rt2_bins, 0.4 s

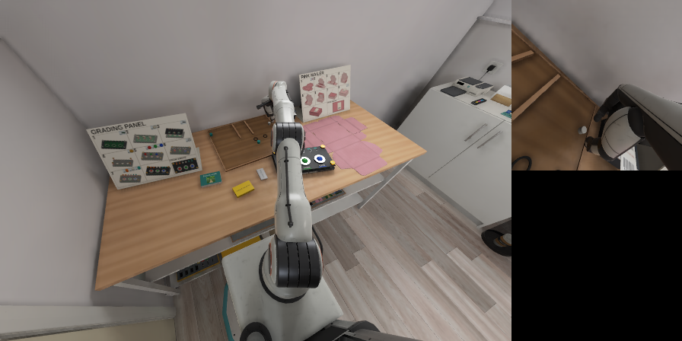R 885 -357 65, 2 -24 -97, 100 -4 3, 23, tips 21 35 177, 22 98 179, 9 62 106, -14 57 94, -31 55 85. Base. Camera 13 125 732, 57 -25 -78, -40 -92 0

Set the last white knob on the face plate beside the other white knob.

0 128 133 109 128 128 126 233 129 135 127 128 120 127 128 128 126 128 128 127 128 128 128 128 128 128
